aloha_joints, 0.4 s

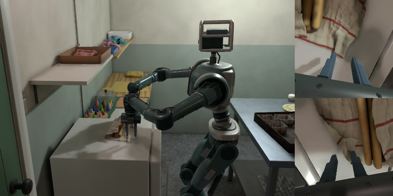R joints 82 13 -90 78 -98 86 155, 499 -16 59, 0 0 -100, 100 1 0, 30. L joints 68 41 -73 96 74 -94 -33, 478 191 53, 0 0 -100, -100 -8 0, 35. Torso joints 407. Base. Camera 203 1672 773, 12 -94 -32, -99 -12 0
[1.186, 0.714, -1.272, 1.683, 1.290, -1.642, -0.578, 0.31, 1.426, 0.225, -1.571, 1.354, -1.704, 1.507, 2.697, 0.28, 0.407, 0.000, 0.000, 0.000]

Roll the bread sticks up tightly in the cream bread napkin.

[1.223, 0.704, -1.254, 1.632, 1.314, -1.672, -0.620, 0.31, 1.453, 0.246, -1.554, 1.335, -1.681, 1.532, 2.653, 0.28, 0.407, 0.000, 0.000, 0.000]
